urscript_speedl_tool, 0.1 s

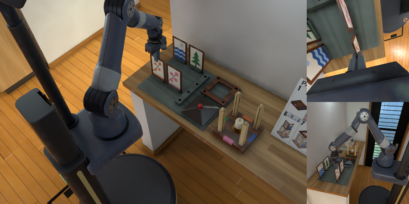R -104 1140 1210, -4 100 -3, -69 -5 -72, 3. Base. Camera 1298, -8 78 63, 99 11 0

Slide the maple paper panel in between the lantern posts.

speedl(in_tool([0.002, -0.002, -0.050, 0.00, 0.00, 0.00]), a=5)
rq_move(254)
set_base([0.000, 0.000, 0.00])
